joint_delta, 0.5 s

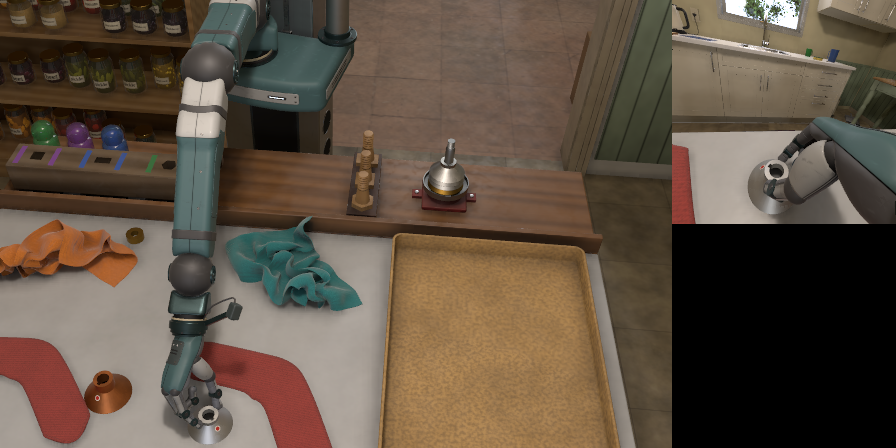R joints -13 74 60 1 44, 809 213 35, 17 47 -87, 94 -35 0, 18, tips 16 23 125, 15 67 126, 6 44 74. Torso joints 701. Base. Camera 1409 628 1163, -68 -21 -70, -30 95 0

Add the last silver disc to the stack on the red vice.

R496519423607361485t500507498i501494498m500500496 B500500500
